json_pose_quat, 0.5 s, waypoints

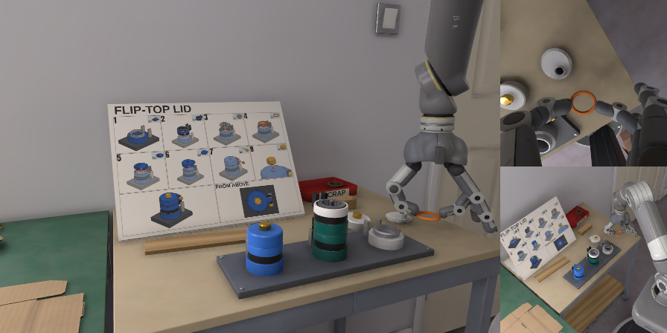R 494 -351 43, -2 -2 -100, -76 -65 3, 37, tips 0 -32 158, 30 96 176, 0 28 160, -30 102 174. Base. Camera 93 319 303, 84 -50 -22, -51 -86 0
{"arm": {"position": [0.494, -0.351, 0.043], "rotation": [0.012, 0.909, -0.416, -0.004], "gripper": 0.037, "thumb": [0.000, -0.032, 0.158], "index": [0.030, 0.096, 0.176], "middle": [0.000, 0.028, 0.160], "ring": [-0.030, 0.102, 0.174]}, "base": [0.000, 0.000, 0.000]}

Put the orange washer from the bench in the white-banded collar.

{"arm": {"position": [0.501, -0.246, 0.105], "rotation": [0.012, 0.909, -0.416, -0.005], "gripper": 0.022, "thumb": [0.000, -0.025, 0.155], "middle": [0.000, 0.018, 0.155], "ring": [-0.030, 0.101, 0.174]}}
